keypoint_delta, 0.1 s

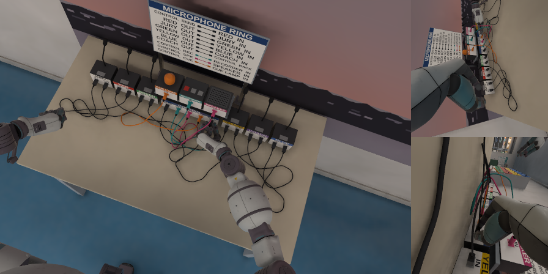R 121 1436 569, 16 42 89, -97 -7 21, 1, tips 21 44 153, 24 73 155, 9 56 79. L -486 1262 531, -13 70 71, -98 -1 -18, 12, tips 21 -35 153, 23 -80 154, 9 -54 93. Base. Camera 1477, 7 94 34, 100 -7 0

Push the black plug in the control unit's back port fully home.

R499500499495500501503500499t503523491i504478491m500500500 L500501501501500501501500501t500500500i500500500m500500499 B500500500
